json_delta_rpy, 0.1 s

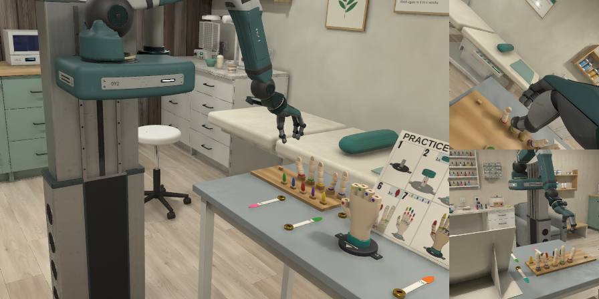R 44 630 168, 0 18 -98, 0 98 18, 35, tips 15 22 124, 21 71 125, 4 72 126. Base. Camera 1111 -397 587, -78 55 -31, 57 82 5

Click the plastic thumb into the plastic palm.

{"arm": {"position": {"x": -0.2, "y": 12.2, "z": -6.1}, "rotation": {"roll": -2.6, "pitch": -0.1, "yaw": -0.1}, "grip": 0.36}}
